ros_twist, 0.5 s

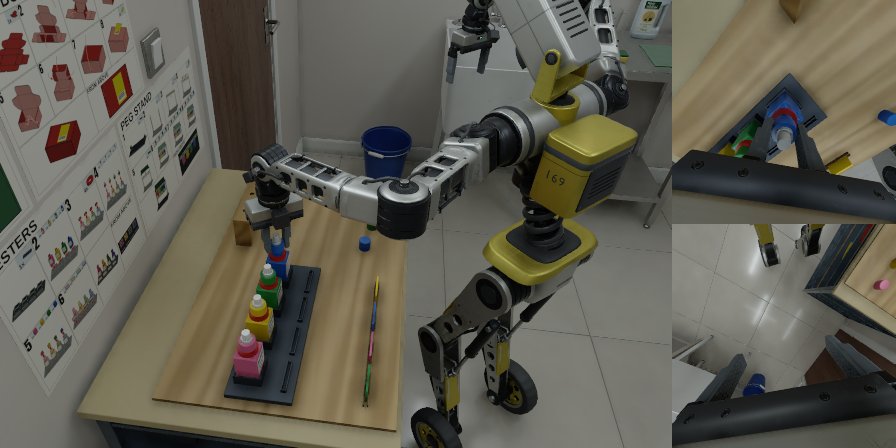R 389 -109 295, 0 0 -100, 0 100 0, 110. L 221 596 133, 0 0 -100, -14 -99 0, 31. Base. Camera -541 986 899, 62 -45 -64, -57 -82 2

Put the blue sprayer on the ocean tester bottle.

right_twist: {linear: {x: 0.000, y: 0.000, z: 0.000}, angular: {x: 0.00, y: 0.00, z: 0.00}}
right_gripper: {position: 0.110}
left_twist: {linear: {x: 0.000, y: 0.000, z: -0.011}, angular: {x: 0.00, y: 0.00, z: -0.24}}
left_gripper: {position: 0.021}
cmd_vel: {linear: {x: 0.000, y: 0.000}, angular: {z: 0.000}}
